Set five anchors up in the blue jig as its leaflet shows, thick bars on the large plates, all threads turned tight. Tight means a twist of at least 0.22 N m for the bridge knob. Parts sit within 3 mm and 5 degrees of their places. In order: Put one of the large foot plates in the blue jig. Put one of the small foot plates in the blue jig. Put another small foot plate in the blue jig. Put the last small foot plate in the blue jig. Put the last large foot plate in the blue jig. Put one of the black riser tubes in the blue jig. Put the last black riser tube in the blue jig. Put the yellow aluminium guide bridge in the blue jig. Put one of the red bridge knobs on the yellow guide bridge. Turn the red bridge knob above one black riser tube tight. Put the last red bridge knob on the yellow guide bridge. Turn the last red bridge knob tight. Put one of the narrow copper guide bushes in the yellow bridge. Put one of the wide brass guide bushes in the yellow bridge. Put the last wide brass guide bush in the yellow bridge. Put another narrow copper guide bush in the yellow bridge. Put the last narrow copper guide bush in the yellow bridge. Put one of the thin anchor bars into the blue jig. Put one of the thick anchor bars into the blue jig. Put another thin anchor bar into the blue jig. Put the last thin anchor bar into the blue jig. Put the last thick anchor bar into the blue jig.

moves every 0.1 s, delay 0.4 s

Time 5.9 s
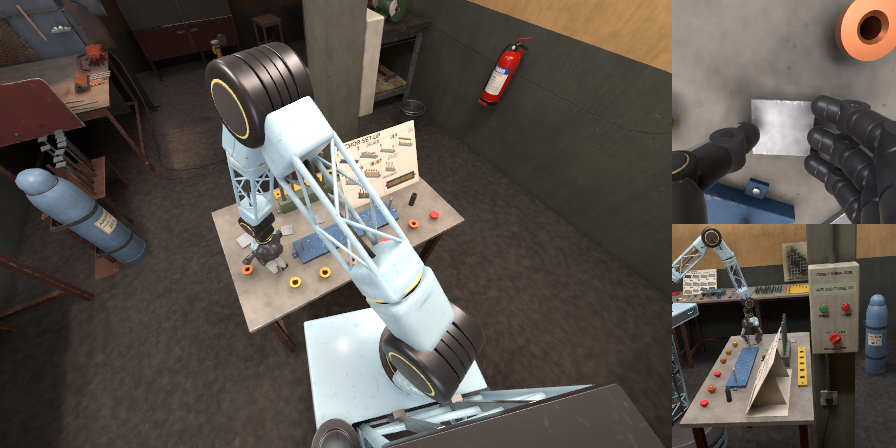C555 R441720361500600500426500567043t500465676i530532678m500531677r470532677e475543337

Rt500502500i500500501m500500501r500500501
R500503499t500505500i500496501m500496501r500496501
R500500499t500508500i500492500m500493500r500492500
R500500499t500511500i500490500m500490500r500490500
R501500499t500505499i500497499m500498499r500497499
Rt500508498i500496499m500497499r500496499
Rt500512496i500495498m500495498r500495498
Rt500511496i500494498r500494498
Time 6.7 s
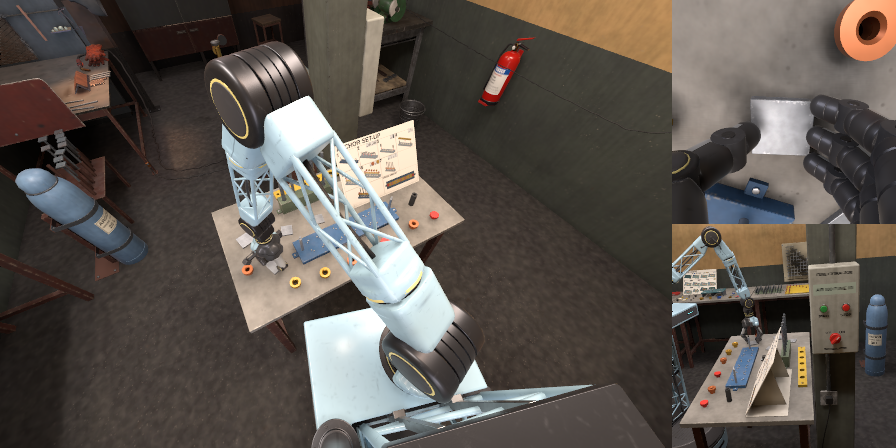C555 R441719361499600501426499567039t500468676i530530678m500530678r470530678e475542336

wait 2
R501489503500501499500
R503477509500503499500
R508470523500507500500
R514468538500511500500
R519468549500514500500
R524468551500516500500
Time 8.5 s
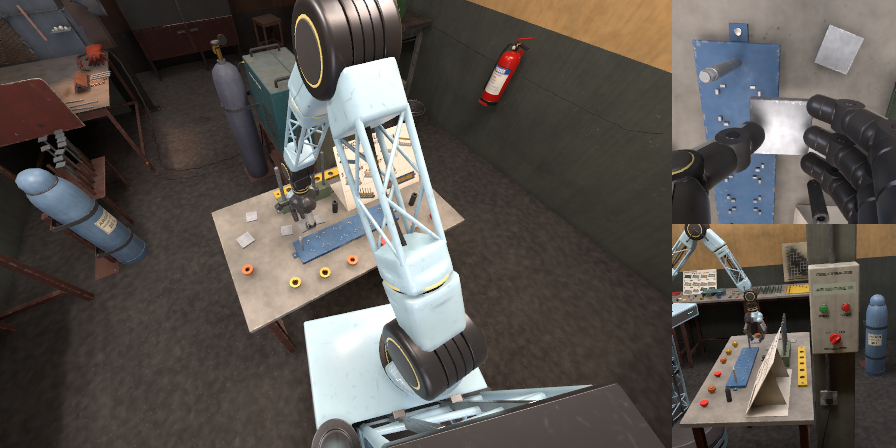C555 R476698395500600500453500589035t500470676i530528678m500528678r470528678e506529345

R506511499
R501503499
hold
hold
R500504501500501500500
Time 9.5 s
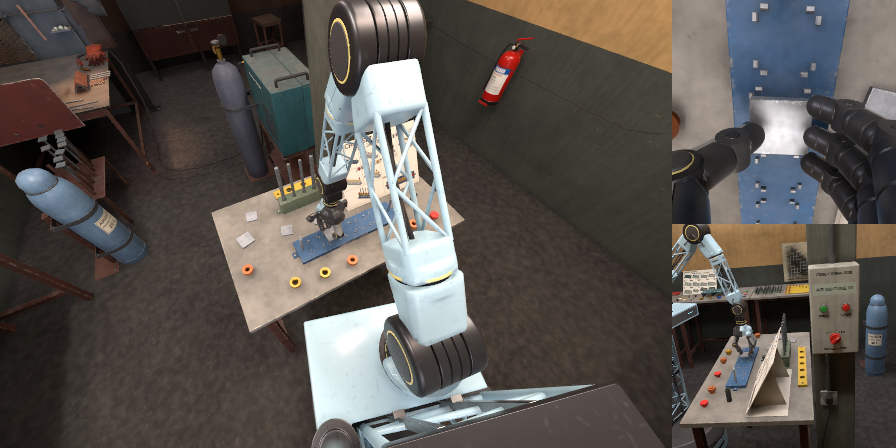C555 R498710392500600501454500589035t500470676i530528678m500528678r470528678e515534354

hold
R501503500
hold
hold
Rt500510497i500495499m500495499r500495499
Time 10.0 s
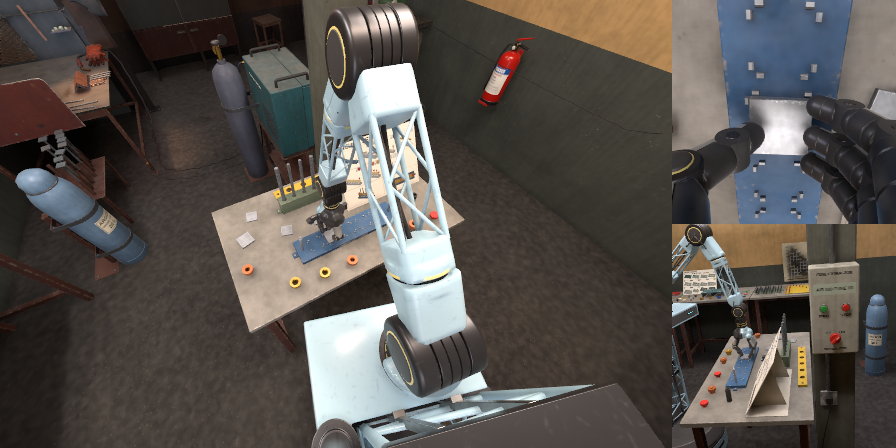C555 R498714392500600501455499589035t500470676i530528678m500528678r470528678e514536356

Rt500504498i500499499m500499499r500499499
Rt500497500i500503500m500503500r500503500
R500498500t500495500i500504500m500504500r500504500
R498490501t500494500i500505500m500505500
R493481502i500503500m500503500
R480478506t500498500
R465479510500501500500
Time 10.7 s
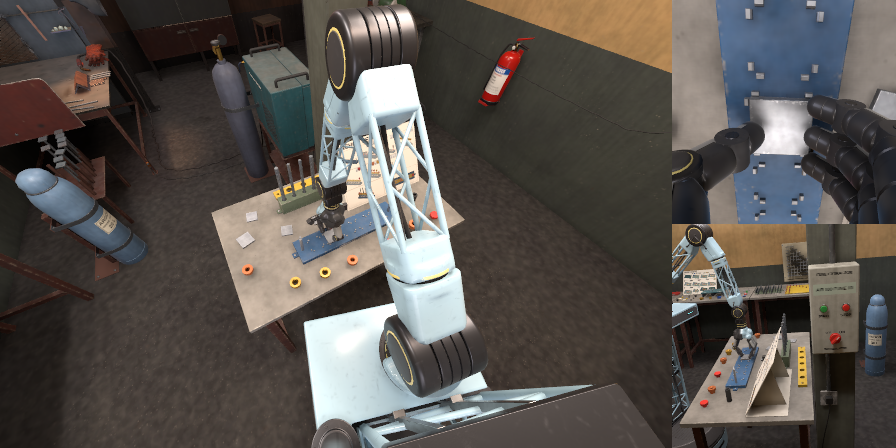C555 R498714392500600501455500589036t500470675i530529678m500529678r470529678e514537356

R452482513499502500500
R445485513499503500500
R441490509500504500500
R439495503500504500500
R438499497500504500500
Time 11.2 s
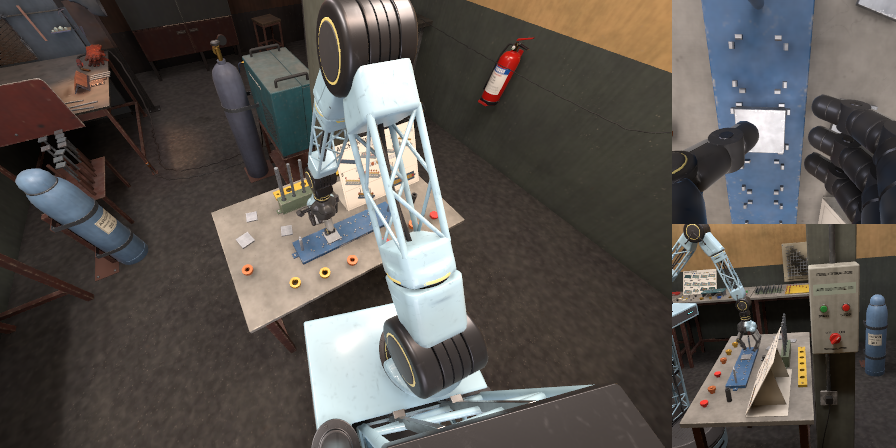C555 R490706395500600501455499589045t500465675i530533678m500533678r470532678e511532350

R439501495501504500500
R440504497501504500500
R439505502500504501500
R442506513500504501500
R446505523500504500500
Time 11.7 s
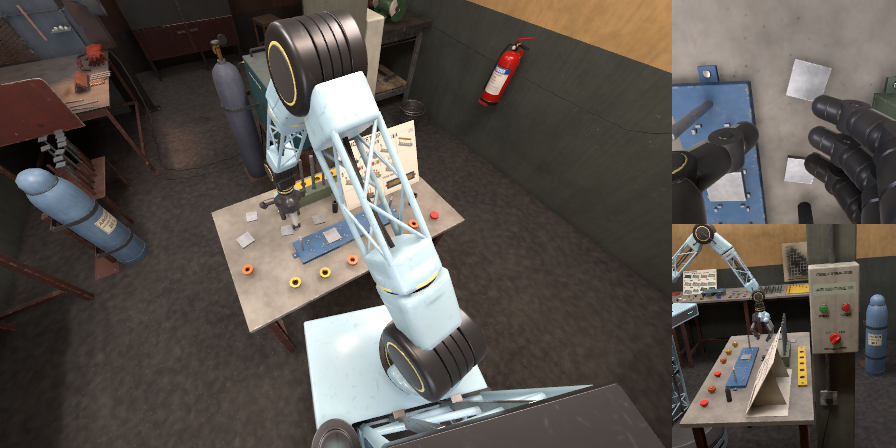C555 R458701398500600500462500592045t500465675i530533678m500533678r470532678e494536345

R450506532501503500500
R454508537501503501500
R461512537500503501500
R468516533501502501500
R479519522501501501500
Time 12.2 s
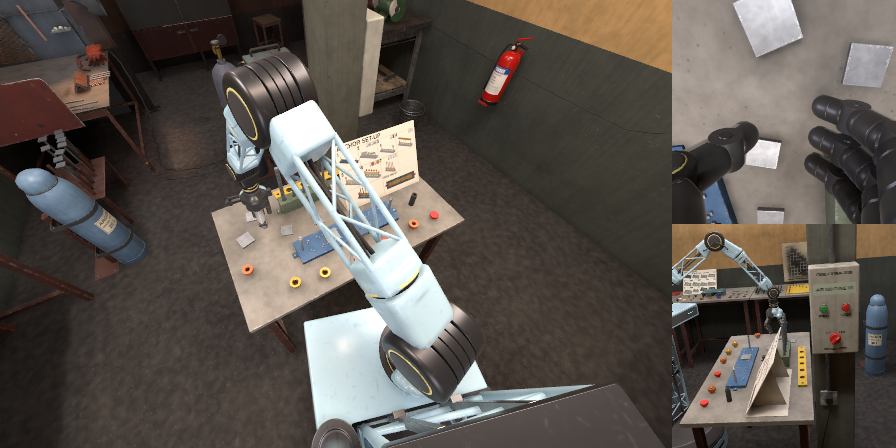C555 R424703405501600499470501595045t500465675i530533678m500533678r470532678e476549344

R489517511
R497510505
hold
R501500500
hold
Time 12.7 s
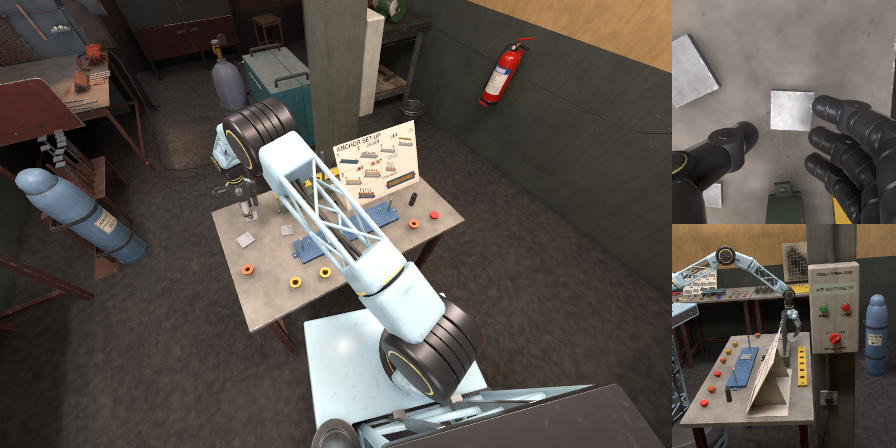C555 R407711421501600499473501596045t500465675i530533678m500533678r470532678e466570352

hold
hold
R499504501t500503500i500497500m500497500r500497500
R497510503t500504500i500495500m500496500r500496500
R498514502m500496500r500496500
R499514501t500504500m500496500r500497500
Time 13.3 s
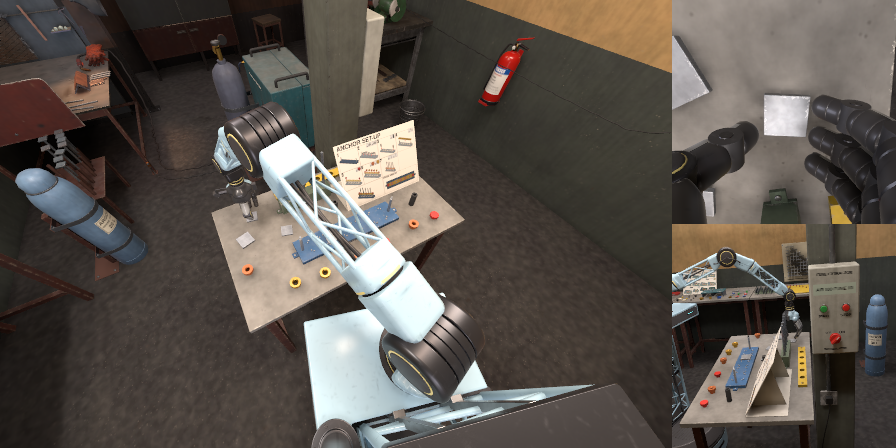C555 R406713421500600500473500596045t500465675i530533678m500533678r470532678e466573353

R500512500i500499500m500499500r500499500
R500510500t500500501i500499500
R501506499t500501500m500499500
Rt500504500i500498500m500498500r500498500
Rt500504499
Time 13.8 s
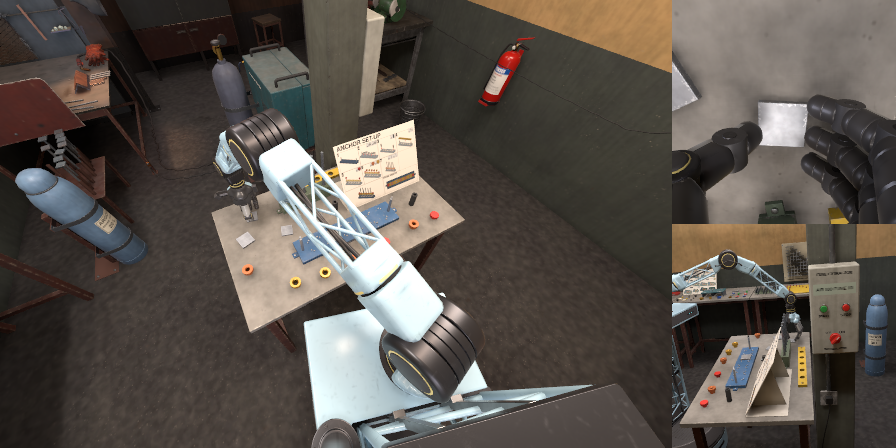C555 R405718422500600500473500596037t500468675i530528678m500529678r470528678e464578354

Ri500498500m500497500
Ri500498499r500498499
R500501500t500503499
R500500500r500498500
Ri500499500m500497499
hold
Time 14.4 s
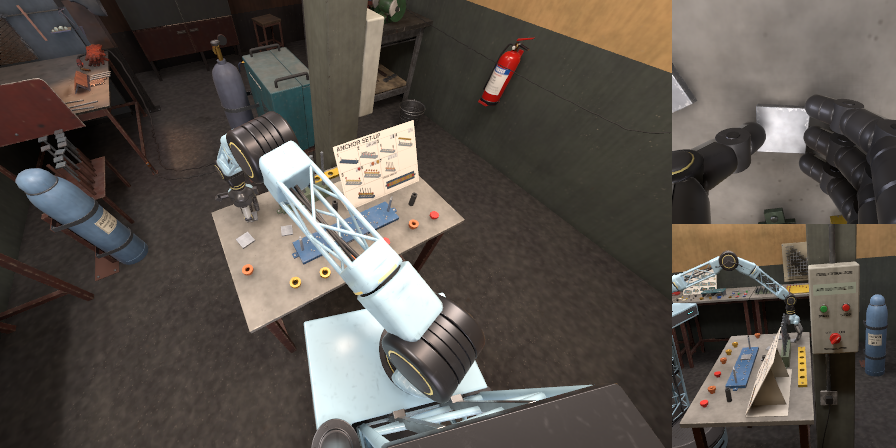C555 R405720422500600500473500596033t500472675i530526678m500528678r470526677e464579354

R501500499t500502500i500499500m500497499
Rt500503500i500498500m500497500r500499500
Rt500503500m500496500r500498500
Rt500504500i500497500
Rt500505499m500496499r500497499
Ri500497499m500496499
Rt500506498i500496499m500495499
Rt500507498r500496499
R501499500t500508497
R503490499i500495499m500495499
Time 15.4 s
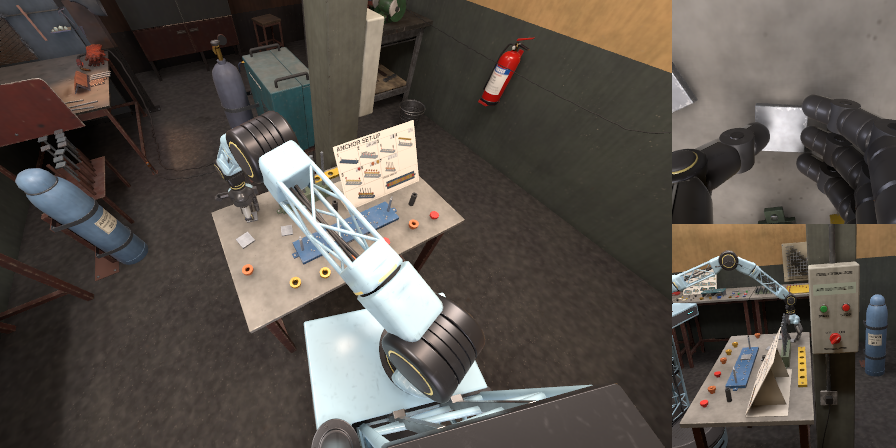C555 R405720422500600500473500596026t500475675i530524678m500525677r470524678e464578354

R508480496
R521473490
R535473483500499500500
R546477477500498500500
R553481474500498500500
R557484475499497500500
R558486479499497500500
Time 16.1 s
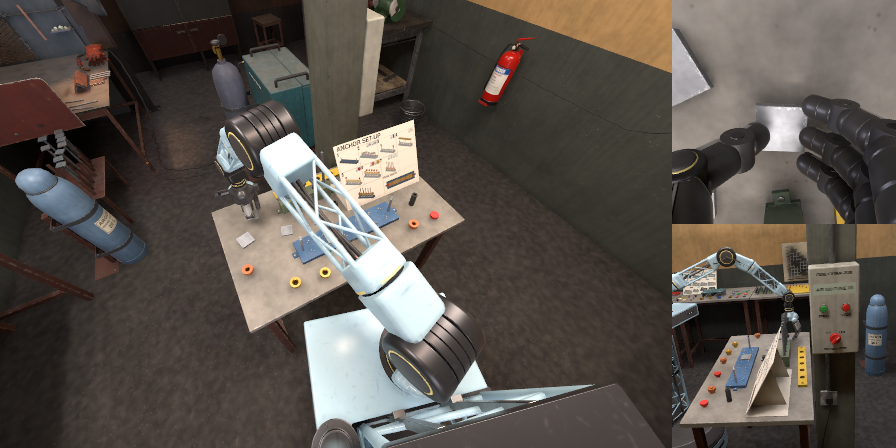C555 R410713420500600500473500596026t500475675i530524678m500524678r470524678e467570352

R560487485499497499500
R562487492499497499500
R562486500499496499500
R562487506499496499500
R561488510499497499500
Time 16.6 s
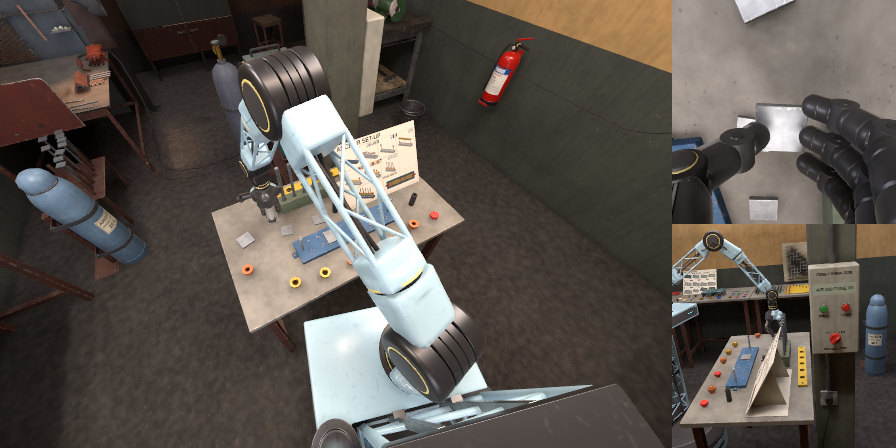C555 R435704408499600501469499595026t500475675i530524678m500524678r470524678e483546347

R561490514499497500500
R562493515499496500500
R563497512500496499500
R562502508500497499500
R562507505500497500500
